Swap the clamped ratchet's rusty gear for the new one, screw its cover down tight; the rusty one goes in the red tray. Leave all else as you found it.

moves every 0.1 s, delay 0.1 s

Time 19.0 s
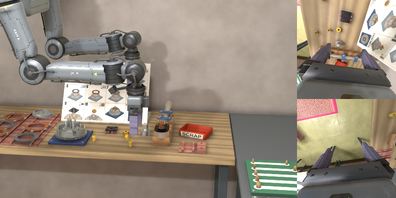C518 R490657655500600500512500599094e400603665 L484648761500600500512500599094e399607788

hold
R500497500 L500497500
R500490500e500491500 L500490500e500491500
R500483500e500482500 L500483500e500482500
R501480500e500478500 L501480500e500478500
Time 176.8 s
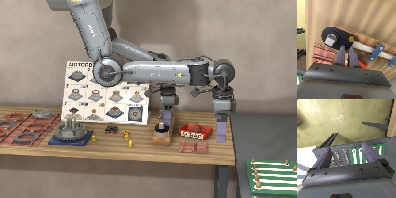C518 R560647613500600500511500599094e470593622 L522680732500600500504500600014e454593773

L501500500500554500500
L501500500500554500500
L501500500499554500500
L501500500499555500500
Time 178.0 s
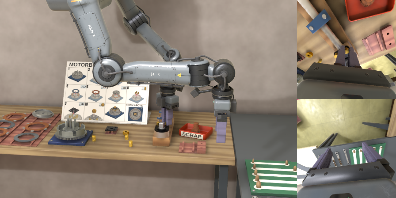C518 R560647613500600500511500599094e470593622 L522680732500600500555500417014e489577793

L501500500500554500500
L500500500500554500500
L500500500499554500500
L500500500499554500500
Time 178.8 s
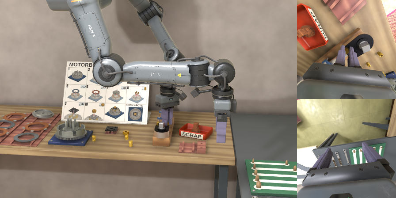C518 R560647613500600500511500599094e470593622 L522680732500600500407500463014e506566792

L500500500500554500500
L500500500500553500500
L500500500500545500500
L500500500500533500500
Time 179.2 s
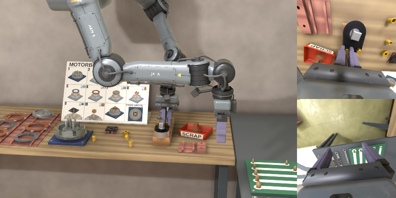C518 R560647613500600500511500599094e470593622 L522680732500600500406500534014e512563790

L500500499500526500500e514490493
L500500498500525500500e525482484
L500500499500520500500e528479480
L500500500500510500500
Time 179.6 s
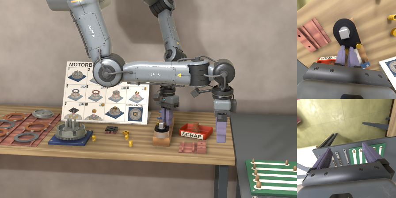C518 R560647613500600500511500599094e470593622 L522680732500600500431500572014e519557786

hold
hold
L500500500500499500510
hold
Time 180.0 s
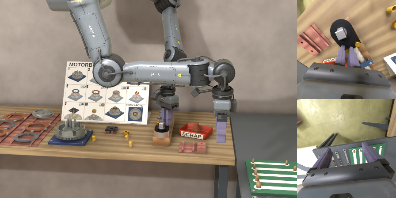C518 R560647613500600500511500599094e470594622 L522680732500600500438500578014e523554783

hold
hold
hold
hold
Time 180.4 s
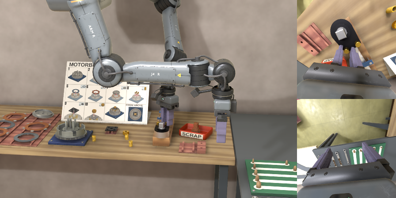C518 R560647613500600500511500599094e470593622 L522680732500600500437500578024e523554784

L500500500500498500500
L500500500500478500500
L500500500500456500500
L500500500500446500500
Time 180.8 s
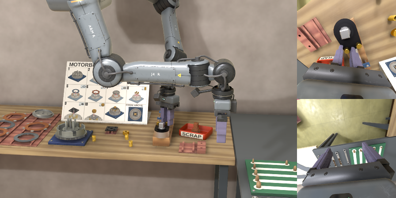C518 R560647613500600500511500599094e470593622 L522680732500600500415500552024e520557786

L500500500500444500500
L500500500500443500500
L500500500500443500500
L500500500500443500500
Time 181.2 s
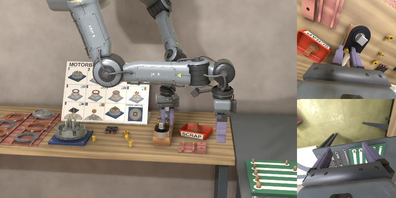C518 R560647613500600500511500599094e470593622 L522680732500600500405500468024e512562790

L500500500500444500500
L500500501500444500500
L501500500500443500500
L500501500500443500500
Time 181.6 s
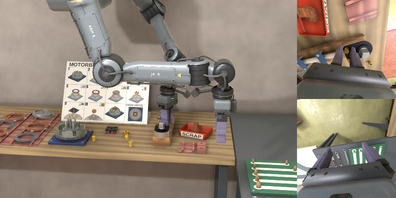C518 R560647613500600500511500599094e470593622 L522680732500600500464499407024e505567793

L500501499501444500500e486510501
L500500500500444500500
L501499499500443500500
L499500500500443500500
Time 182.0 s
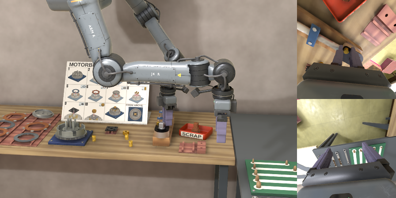C518 R560647613500600500511500599094e470593622 L522680732500600500549500413024e498572794

L500500499500444500500
L500500500500444500500
L500500500500443500500
L500501500500443500500
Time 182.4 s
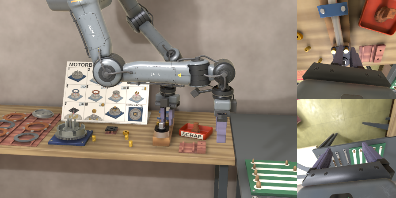C518 R560647613500600500511500599094e470593622 L522680732500600500596500471024e491576793

L500500500500443500500
L500500500500444500500
L500500500500444500500e481511493
L500500499500443500500
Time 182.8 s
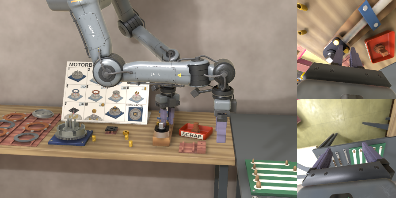C518 R560647613500600500511500599094e470593622 L522680732500600500583500555024e482581791

L500500500500443500500
L499501500500444500500
L500500500500444500500
L501500500500444500500
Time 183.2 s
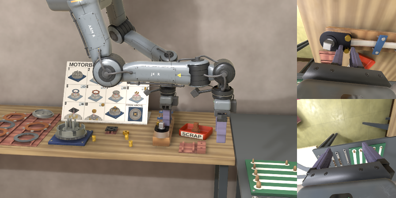C518 R560647613500600500511500599094e470593622 L522680732500600500511500599024e471587786

L500500500500444500500
L500500500500444500500e471510477
L500500499500444500500
L501500499501444500500
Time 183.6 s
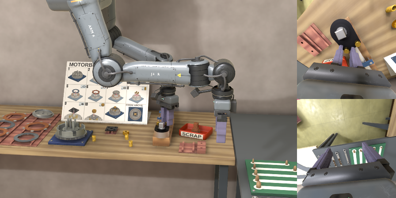C518 R560647613500600500511500599094e470593622 L522680732500600499423500564024e454593773

L500500500501444500500
L500500500500444499500e478503479
L500499500500444499500
L501499500501444500500
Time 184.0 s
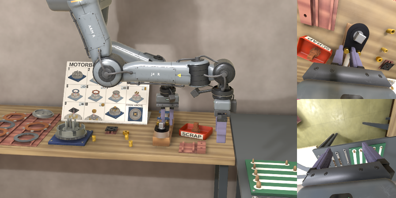C518 R560647613500600500511500599094e470593622 L522680732500600499402500481024e444595762

L501500499501444500500e484500471
L502500499501444499500e486500465
L500500499500444499500e492499462
L501499499501445499500e499499461
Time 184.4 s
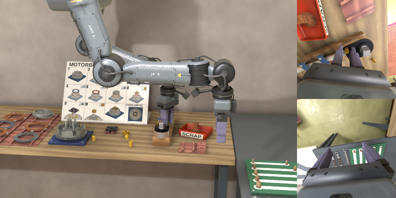C518 R560647613500600500511500599094e470593622 L522680732499600499443499418024e439595750

L501500500501447500500e506498461
L501500499501466500500
hold
L501500501501499500500
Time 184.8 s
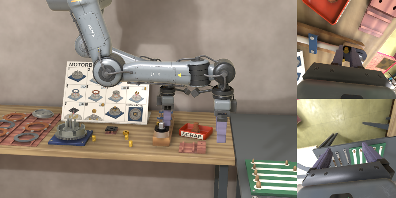C518 R560647613500600500511500599094e470593622 L522680732500600500502500400024e440594735

hold
L501499499500501500476
L501499500
hold
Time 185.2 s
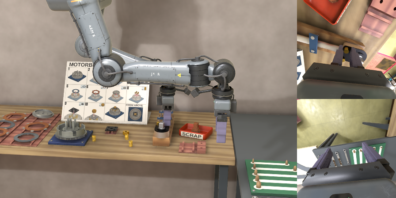C518 R560647613500600500511500599094e470593622 L522680732499600500502500400021e440594735

hold
hold
hold
L500500500500502499500
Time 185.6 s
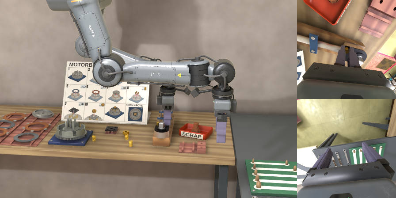C518 R560647613500600500511500599094e470593622 L522680732499600500502500400013e440594735

L500500500500521499500
L501500500500542500500
L501500500500552500500
L501500500500554500500
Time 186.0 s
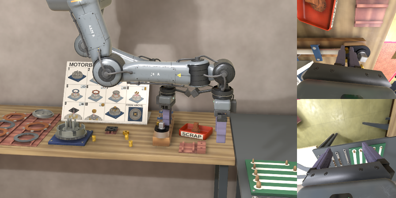C518 R560647613500600500511500599094e470593622 L522680732500600500460500408013e439595739

L501500501500554500500
L501500500500555500500
L501500500500555500500e504501523
L501500500500554500500
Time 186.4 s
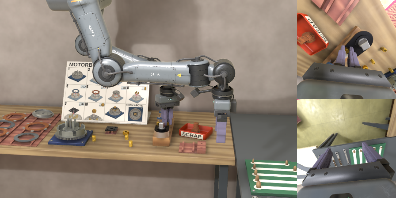C518 R560647613500600500511500599094e470593622 L522680732500600500402500479013e439595752

L501500500500554500500
L501500500500554500500
L501500500500554500500e514499522
L501500500500555500500
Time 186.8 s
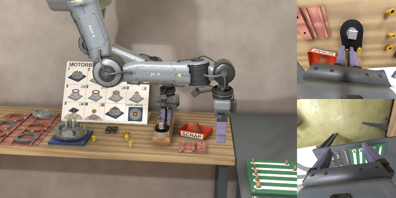C518 R560647613500600500511500599094e470593622 L522680732500600500418500557014e443595760

L501500500500555500500
L501500500500554500500
L501500500500554499500
L501500500500554499500e528494529
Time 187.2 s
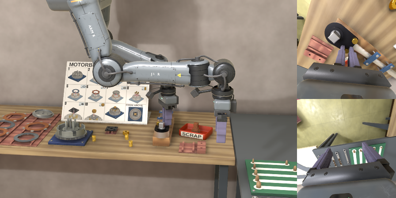C518 R560647613500600500511500599094e470593622 L522680732500600500488500599014e451594770

L501500500500555500500
L501500500500555500500
L501500500500554499500
L501500500500554500500
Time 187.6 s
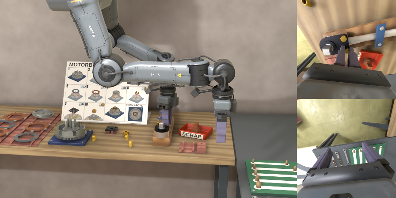C518 R560647613500600500511500599094e470593622 L522680732500600500558500582014e461591779

L501500500500554500500
L501500500500554500500
L501500500500554500500
L501500500500554500500
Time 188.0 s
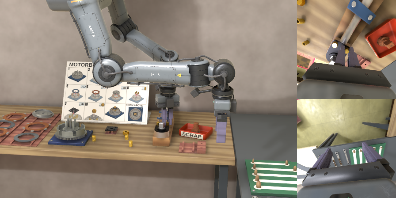C518 R560647613500600500511500599094e470593622 L522680732500600500600500502014e477584789

L501500500500554500500
L501500499500555500500
L501500499500555500500
L501500499500554500500
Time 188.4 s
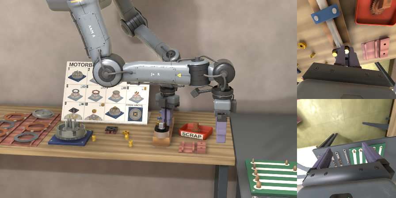C518 R560647613500600500511500599094e470593622 L522680732500600500575500434014e484580792

L501500500500553500500
L500500500500554500500
L500500500500554500500
L500500500500554500500
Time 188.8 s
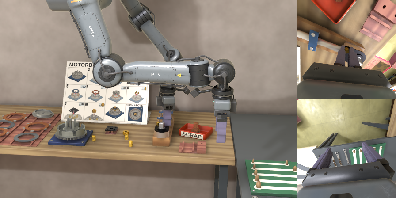C518 R560647613500600500511500599094e470593622 L522680732500600500492500400014e495573793

L500500500500554500500
L500500500500554500500
L500500500500554500500
L500500500500554500500
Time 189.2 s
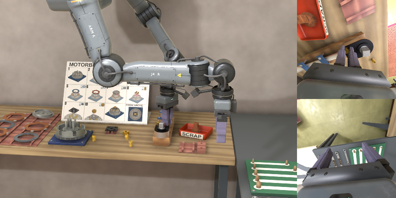C518 R560647613500600500511500599094e470593622 L522680732500600500427500432014e501570793

L500500500500554500500
L500500500500554500500
L500500500500554500500
L500500500500553500500
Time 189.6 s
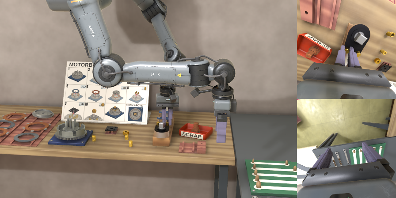C518 R560647613500600500511500599094e470593622 L522680732500600500400500507014e508565792

L500500500500544500500
L500500500500532500500
L500500499500527500500e516489490
L499500498500526500500e529479481
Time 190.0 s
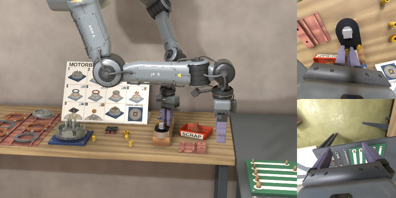C518 R560647613500600500511500599094e470593622 L522680732500600500422500563014e514561789

L500500500500518500500e527479480
L501500500500508500500
hold
hold
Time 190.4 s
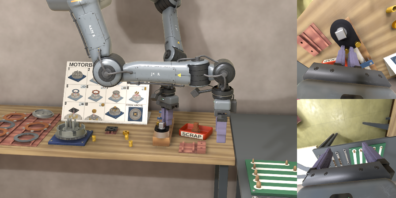C518 R560647613500600500511500599094e470593622 L522680732500600500438500579014e523554783

L500500500500499500511
hold
hold
hold
L500500500
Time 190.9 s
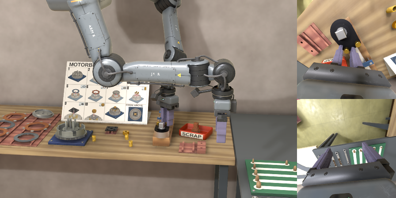C518 R560647613500600500511500599094e470593622 L522680732500600500438500578025e523554783

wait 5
L499500500
hold
hold
L500498500500499500540
L500488500500494500540
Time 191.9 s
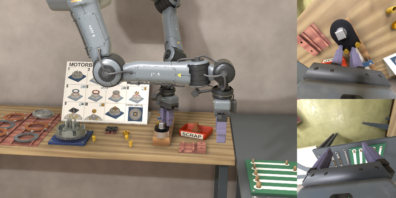C518 R560647613500600500511500599094e470593622 L522680732500600500437500578025e523554783

L501476500500488500540
L501465501500482500540
L500459500500478500540
L500464500500481500535
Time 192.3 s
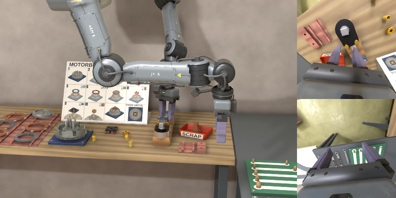C518 R560647613500600500511500599094e470593622 L522670732500600500425500566045e523550789

L500474500500486500500
L500487500500492500500
hold
hold
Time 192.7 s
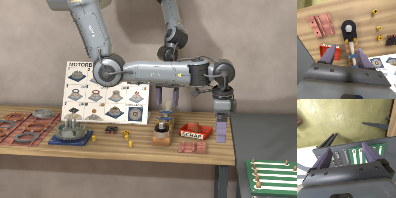C518 R560647613500600500511500599094e470593622 L522658732500600500412500547067e522545794

hold
hold
hold
hold
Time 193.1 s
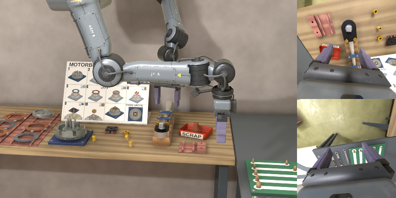C518 R560647613500600500511500599094e470593622 L522658732500600500412500547080e522545794

hold
hold
hold
hold
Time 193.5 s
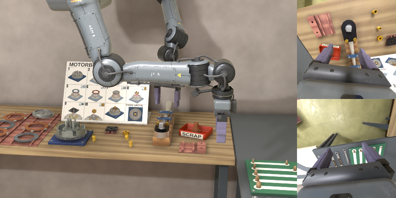C518 R560647613500600500511500599094e470593622 L522658732500600500412500547080e522545794

done
